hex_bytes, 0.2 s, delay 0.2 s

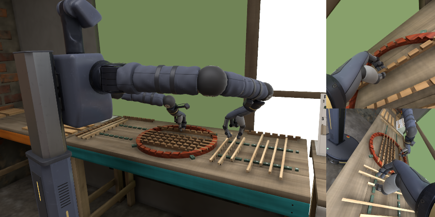R 289 354 933, 0 100 0, -77 0 64, 24, tips 15 27 124, 23 67 126, 6 67 126, -10 40 66, -21 39 59. L 95 454 1343, 5 100 1, -50 3 -86, 7, tips 15 -36 124, 24 -58 125, 6 -58 125, -9 -40 60, -20 -38 54. Base. Camera 1269, -1 23 97, 100 4 0

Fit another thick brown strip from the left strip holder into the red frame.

800800800800800800BDE8008008008008008008008008008008008008008008007FF80383E800800800FFF800800800800800800800800800800800800800800800800800800
